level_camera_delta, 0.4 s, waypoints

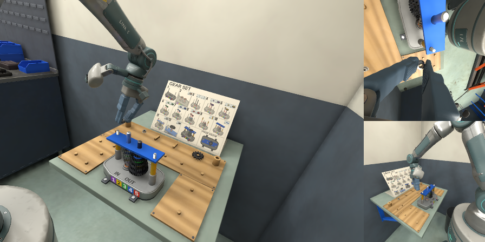R -188 323 574, -25 95 -19, -75 -32 -58, 15. Base. Camera 503, 7 45 89, 99 -16 0

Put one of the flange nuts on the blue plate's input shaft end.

R500497454499500500492
